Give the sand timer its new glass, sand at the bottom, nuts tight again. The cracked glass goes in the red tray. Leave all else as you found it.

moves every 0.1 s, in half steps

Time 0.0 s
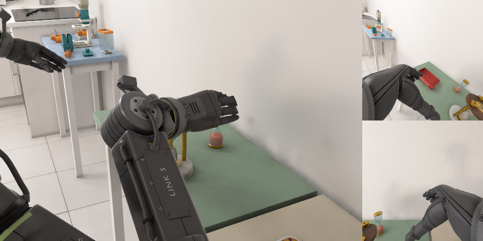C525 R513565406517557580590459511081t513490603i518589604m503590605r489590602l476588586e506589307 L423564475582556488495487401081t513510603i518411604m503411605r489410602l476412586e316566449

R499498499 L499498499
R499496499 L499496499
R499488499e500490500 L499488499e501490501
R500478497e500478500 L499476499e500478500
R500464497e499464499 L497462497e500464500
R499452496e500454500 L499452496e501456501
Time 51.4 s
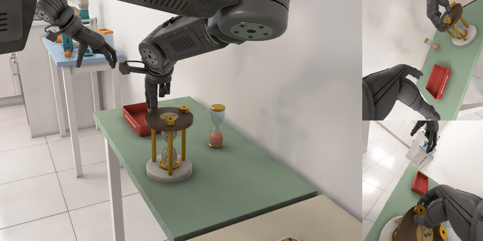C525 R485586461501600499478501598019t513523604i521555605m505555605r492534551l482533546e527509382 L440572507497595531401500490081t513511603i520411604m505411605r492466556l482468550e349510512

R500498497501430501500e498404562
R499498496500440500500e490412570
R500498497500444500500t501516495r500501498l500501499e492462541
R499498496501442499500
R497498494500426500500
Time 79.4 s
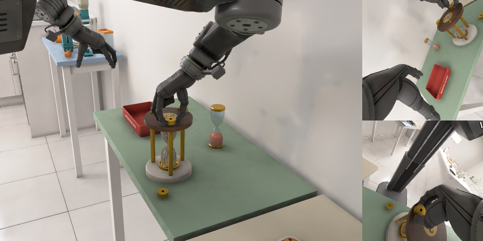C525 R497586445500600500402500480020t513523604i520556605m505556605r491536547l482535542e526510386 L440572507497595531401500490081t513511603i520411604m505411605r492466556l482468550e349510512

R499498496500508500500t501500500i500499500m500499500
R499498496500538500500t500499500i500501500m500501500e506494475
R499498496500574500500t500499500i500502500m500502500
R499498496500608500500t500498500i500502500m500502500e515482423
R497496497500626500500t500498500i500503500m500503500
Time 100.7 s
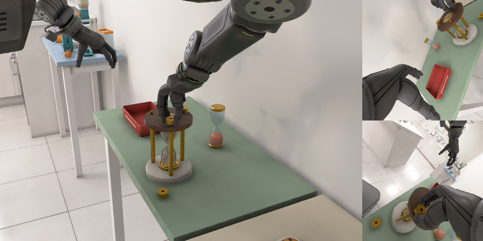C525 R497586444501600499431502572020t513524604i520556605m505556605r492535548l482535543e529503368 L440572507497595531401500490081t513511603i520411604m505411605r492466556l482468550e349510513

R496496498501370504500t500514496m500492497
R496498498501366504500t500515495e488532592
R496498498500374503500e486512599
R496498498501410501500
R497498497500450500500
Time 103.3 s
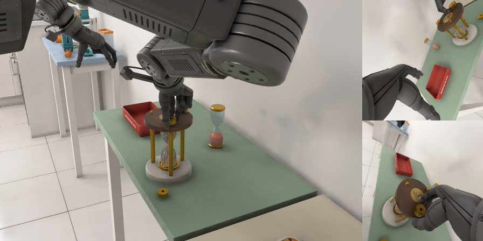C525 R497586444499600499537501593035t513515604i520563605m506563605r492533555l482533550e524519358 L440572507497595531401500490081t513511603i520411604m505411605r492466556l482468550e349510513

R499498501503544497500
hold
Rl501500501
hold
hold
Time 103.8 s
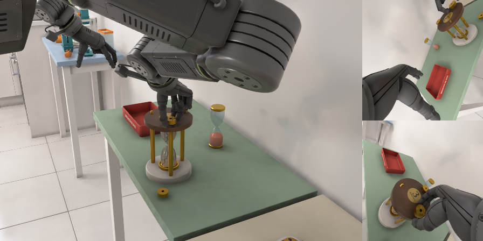C525 R497586444500600500548500588035t513515604i520563605m506563605r492533556l483533550e524522360 L440572507497595531401500490081t513511603i520411604m505411605r492466556l482468550e349510513

Rt500506500i500495500m500495500
Rt500511500i500490500m500489500
R499500499500498500500t500504500i499498500m500498500l500500499
Ri500499500m500499500l500499500
R499500499500496500500t500504499i499498500m499498499
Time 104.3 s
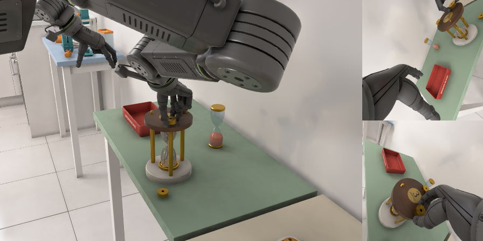C525 R497586444500600500548500588024t513521605i520557605m506557605r492533556l482533550e524522360 L440572507497595531401500490081t513511603i520411604m505411605r492466556l482468550e349510513

Rt501510498i499494499m499493499r500501498l500500499
R499498499500496500500t501516496i499492498m499491498r500500497l500500498
R500498497500490500500t501517495i499492498m500492497l501500498
R501498499500460500500i499492498r500500498l501500498
R501496499500426500500m500492497r500500498l501500498
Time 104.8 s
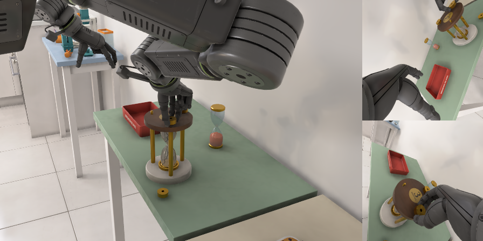C525 R497586444500600500536500593020t513523604i520555605m505554605r492534552l483533548e524521359 L440572507497595531401500490081t513511603i520411604m505411605r492466556l482468550e349510513

R501498499499402501500r500500498l500500498
R501498499499394501500r500500498l500500498e521428508
R500498500501398501500
R499498499501406501500r500500498l500500498
R499498499503414500500e516432554
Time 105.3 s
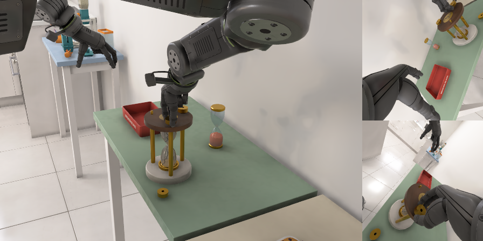C525 R497586444500600499466501594019t513523604i520555605m505555605r492533549l483533545e528507361 L441572507497595531401500490081t513511603i520411604m505411605r492466556l482468550e349510513

R499498499501418499500e509460550
R497496500501412499500t500516495r499501499l500501499
R496496501500402500500
R497496500500384503500
R497496500501370504500
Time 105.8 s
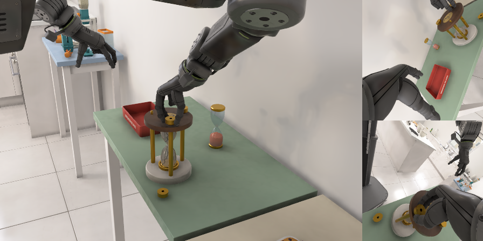C525 R497586444502600499414502551019t514523604i520556605m505555605r491534548l482534544e529505370 L440572507497595531401500490081t513511603i520411604m505411605r492466556l482468550e349510513

R497498500501368504500t499516495r500501499l500501499e488528592
R497498500500378503500e486510599
R497498500499414501500
hold
hold
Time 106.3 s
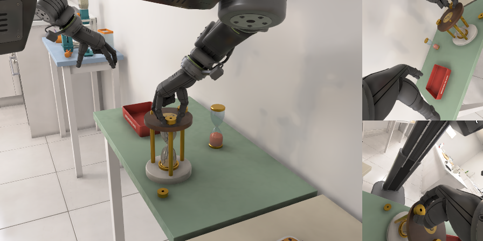C525 R497586445500600500401500489019t514523604i520556605m505554605r492535547l482535543e527508385 L441572507497595531401500490081t513511603i520411604m505411605r492466556l482468550e349510513

R497498497500494500500
hold
Rt498516495i499491497r500501499l500501500
hold
Rt499508498i499496499m500496499
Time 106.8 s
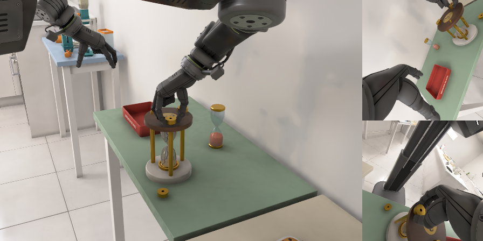C525 R497586444499600500401499487019t513523604i520555605m505554605r492536547l482535543e527508385 L441572507497595531401500490081t513511603i520411604m505411605r492466556l482468550e349510513

R497498497499502499500t501500500i500501500m500500501r500499501l500499500
R497498497499520499500t500499500m500501500
R497498497499552499500t500499500i500502500m500502500e508492462
R499498496500586500500t500499499i500502500m500502499
R499498496501612499500t500498500i500503500m500503500
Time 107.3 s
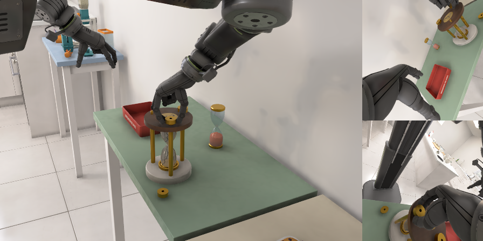C525 R496586445500600499402501518026t513519604i520558605m505557605r492535548l481534543e528507380 L440572508497595531401500490081t513511603i520411604m505411605r492466556l482468550e349510513

R499496496501624499500t500495500i500506500m500507500r500500502l500500502e511472418
R499498496501626499500m500506500r500499505l501499502
R500498497503616500500t499498500i500503500l501499505
R499498499503600503500l500500503e501484463
R497496500504588504500r500500502l500500502e496522449
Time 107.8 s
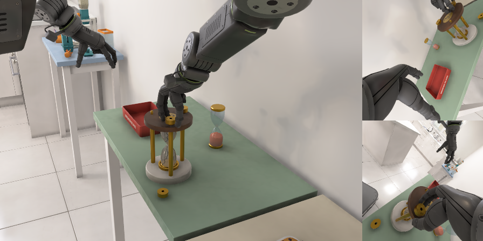C525 R497586444501600499446502584035t513516604i520563605m505563605r492534553l482534547e529500368 L440572507497595531401500490081t513511603i520411604m505411605r492466556l482468550e349510513

R497496500503586503500r500500502l500500501
R499498499503596500500l500500501
R501496499501608499500r500500502l500500501
R503496500504618499500l500500501
R503498500504618499500l501499502
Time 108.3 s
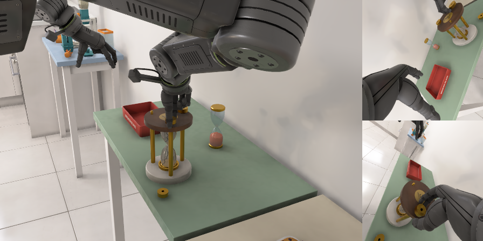C525 R497585444499600498514502599035t513516604i520563605m505563605r492534555l482533549e526515357 L440572507497595531401500490081t513511603i520411604m505411605r492466556l482468550e349510513

R501498501504598499500e483558519
R500498500503560497500
hold
hold
R497500497500502500500
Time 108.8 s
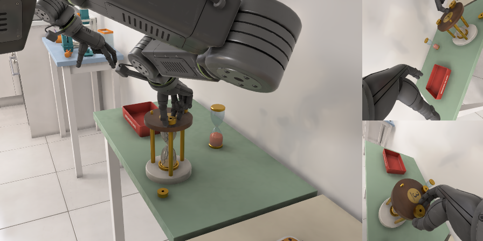C525 R497585444500600500547500589035t513516604i520563605m505563605r492534556l482533550e524522360 L440572507497595531401500490081t513511603i520411604m505411605r492466556l482468550e349510513

hold
hold
R499500499t500503500i500497500m500497500
R499502499500498500500t500508500i500492500m500492500
Rt500502500i500498500m500499500
R499500499500496500500t500507499i499497499m500497499r500500499l500500499
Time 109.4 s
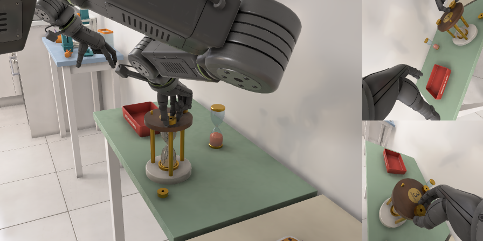C525 R497586444500600500546500589026t513520604i520559605m505559605r492534556l482533550e524522360 L440572507497595531401500490081t513511603i520411604m505411605r492466556l482468550e349510513

Rt500503500i500496500m500495500r499500500l500501500
Rt500501500m500495500r499500500
R499498499500498500500t500498500i500501500m500496500l500500501
R499500499500490500500t500505499i499499499m500499499
R500498497500462500500t501513497i499496499m500497498r501500498l500500498
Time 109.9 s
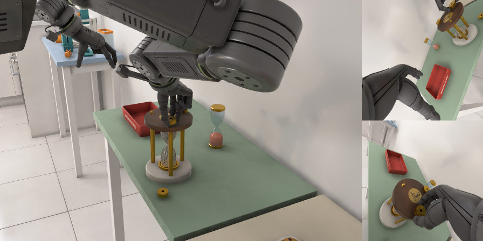C525 R497586444500600500542500591022t513521604i520556605m505556605r491534555l482533550e524522360 L440572507497595531401500490081t513511603i520411604m505411605r492466556l482468550e349510513

R500498497500428500500i499495499m500495498l501500498
R501496499500404500500t501509498i500496499m500496498r500500497l501500498
R501496499500396500500t500510497i500495498m500495498l501500498e521428510
R501496499501402501500t500511497i499494498m500494498r500500498
R499498499501410501500t500512497i499493499m500493498r500500498l500500498
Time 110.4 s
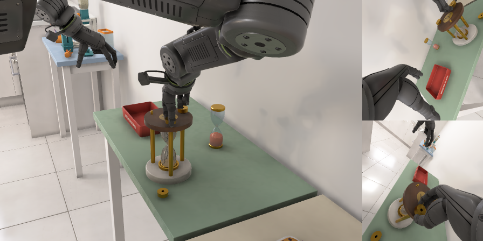C525 R497586444500600499478501598020t513523604i520556605m505556605r492533552l483533547e527511359 L441572507497595531401500490081t513511603i520411604m505411605r492466556l482468550e349510513

R499498499503416500500t500514496i499492498m500492497r500500498l500500498e516434554
R499498499501418499500r500500498e509464547
R497496500501412499500r500500498l500501498
R494494500500404500500r500501498
R496496498500388503500
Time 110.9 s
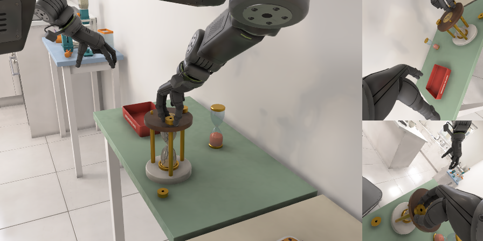C525 R497586444502600499426502567019t513523604i520555605m504555605r492534549l482534544e529504367 L440572507497595531401500490081t513511603i520411604m505411605r492466556l482468550e349510513

R496496498500376503500e493534571
R496498498501372504500
R496498498500382503500r500501499l500501499e488510592
R497498497500418503500
R497498497500454500500
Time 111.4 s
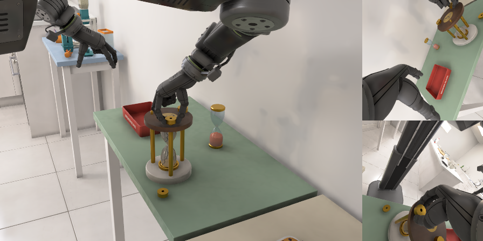C525 R497586444499600500400499496019t513523604i520555605m504555604r492535548l482535543e527509382 L441572508497595531401500490081t513511603i520411604m505411605r492466556l482468550e349510513

R497498497
Rm501494498r500501499
hold
hold
R497498497500502500500t500508498i499497499m500497499
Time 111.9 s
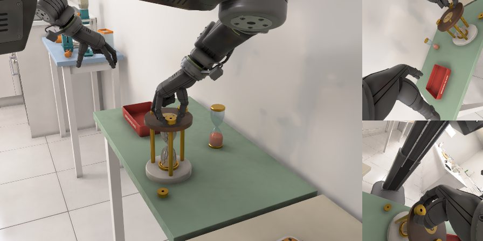C525 R497586444500600500400500491020t513523604i520555605m505555605r492536547l482535543e527508384 L441572507497595531401500490081t513511603i520411604m505411605r492466556l482468550e349510513

R497498497500508500500t500501500i499500500m499500500r500499500
R499498499500534500500t500499500i500501500m499501500e505494479
R497496500500564500500t500499500i500502500m500502500
R499496499500594500500t500499500i500502500m500502500
R497498497500612500500t500498500i500503500m500503500e510478424
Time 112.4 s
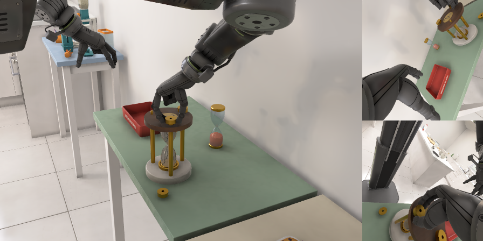C525 R496585444500600499404501528026t512519605i520558605m505557605r492535547l482535543e528507378 L440572508497595531401500490081t513511603i520411604m505411605r492466556l482468550e349510513

R499498496501620499500t501495500i500504500m500505500r500500503l500499503
R500498497501618499500t500496500i500504500m500505500r500499503
R500498497503606500500r500499505l500499505e504468460
R499496499503592503500i500502500
R497496500503584503500r500499503
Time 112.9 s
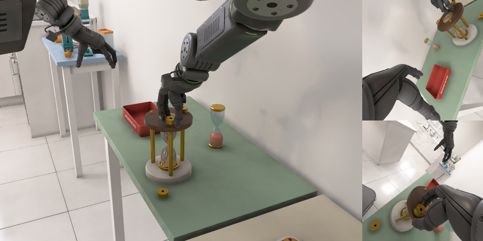C525 R497585444501600499450502587035t513515605i520563605m505563605r492534553l482534548e529501367 L440572507497595531401500490081t513511603i520411604m505411605r492466556l482468550e349510513

R497498500503584503500r500500503l501499502
R499498499503594500500
R500498500503606497500
R503496500503610497500
R501498501504604499500
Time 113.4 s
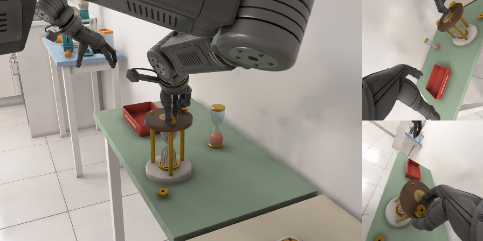C525 R496585444500600499516501599035t513515605i520563605m505563605r492534555l482533550e526515358 L440572507497595531401500490081t513511603i520411604m505411605r492466556l482468550e349510513

R501498501504574499500
hold
hold
hold
hold
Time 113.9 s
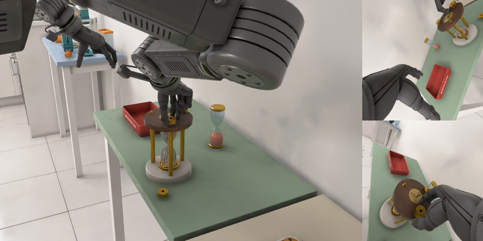C525 R497585444500600500540500592035t513515605i520563605m505563605r492534555l482533550e524521359 L440572507497595531401500490081t513511603i520411604m505411605r492466556l482468550e349510513

hold
Rt500506500i500495501m501495501
R500500497t500511500i500490501m501490501
R500500497500498500500t500504500i500499500m500499500
Rt501510498i500496499m500496498r500500499l500500499
R500500497500496500500t501515496i499494498m499494497r500500497l500500498
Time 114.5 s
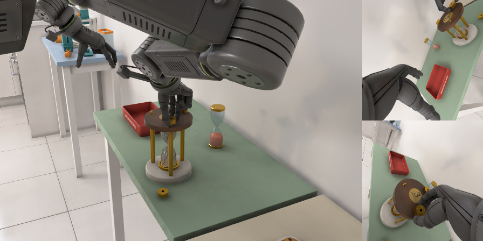C525 R497586444500600500539500592023t513522605i520558605m505558605r492534555l482533550e524521359 L440572507497595531401500490081t513511603i520411604m505411605r492466556l482468550e349510513

Rt501517495i499493498m500493497
R499498499500496500500i499493498m500493498r500500498l501500498
R499498499500492500500t501516495i499493498r500500498l501500498
R500498500500466500500r500500498e509474495
R500498500500436500500r499500498l500500498
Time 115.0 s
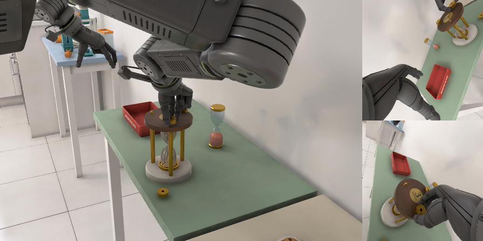C525 R497586444500600500533500594020t513524604i520556605m505556605r492534551l483533546e524519358 L440572507497595531401500490081t513511603i520411604m505411605r492466556l482468550e349510513

R500498500500412500500r499500498l500500498
R501498499500404500500
R500498500501408501500e520424533
R500498500501416501500r500501499l500501499
R499498499500422500500e514436553
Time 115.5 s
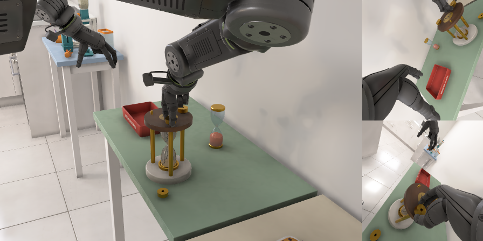C525 R497586444499600499471500596020t513524604i520556605m505556605r492534549l482533544e528506361 L441572507497595531401500490081t513511603i520411604m505411605r492466556l482468550e349510513

R499498499501424499500
R497498500501420499500
R494496500500412500500t500515495r500501499l500501499
R494496500500398503500
R496498498500386503500
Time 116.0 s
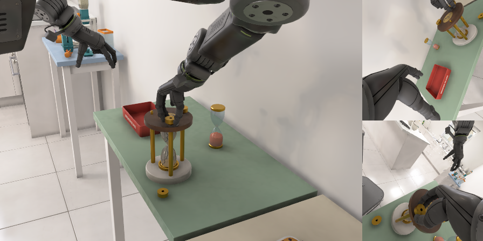C525 R497585444501600499423502563020t513524604i520556605m505556605r492535548l482535543e529504369 L440572507497595531401500490081t513511603i520411604m505411605r492466556l482468550e349510513

R497498500501382504500e491530572
R497498500501392501500
R497496500501424501500m500492497r500501499
R496494498500458500500
R497494497
